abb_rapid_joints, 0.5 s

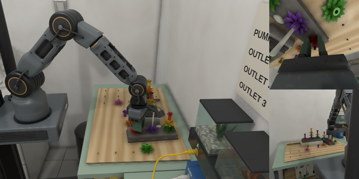R joints 16 35 101 -1 41 -165, 520 -130 68, 5 -3 -100, -49 -87 0, 23. Torso joints 521. Base. Camera 386 -848 613, 14 88 -45, 99 -14 3
MoveAbsJ [15.5,34.7,101.1,-1.2,41.2,-165.3], vmax, fine, tool0;
g_MoveTo 23.0;
Set_torso [521.0];
Set_base [0.0,0.0,0.0];

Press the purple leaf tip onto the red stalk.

MoveAbsJ [13.1,25.5,110.7,-3.9,38.5,-157.1], vmax, fine, tool0;
g_MoveTo 44.0;
